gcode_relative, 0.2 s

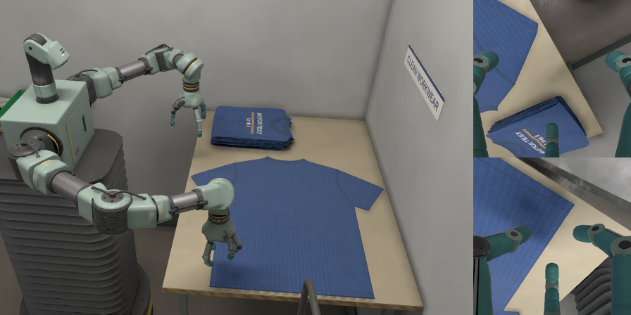R 594 -300 898, 0 0 -100, -100 0 0, 56, tips 0 -36 146, 31 18 146, -31 18 146. L 441 252 1007, 0 1 -100, -100 0 0, 131, tips 0 73 147, 64 -37 147, -64 -37 147. Base. Camera 667 -1244 1936, -3 81 -58, 100 6 4

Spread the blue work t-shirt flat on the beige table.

T1 G91 G1 X0.0 Y-0.4 Z-2.8 A0.0 B0.0 C0.0 S56.2
T2 G91 G1 X3.7 Y-5.0 Z-6.1 A0.0 B0.0 C0.0 S115.4
T2 M100 (thumb) 0.0 -3.4 -0.2
T2 M100 (index) -5.3 2.7 -0.1
T2 M100 (middle) 5.3 2.7 -0.1
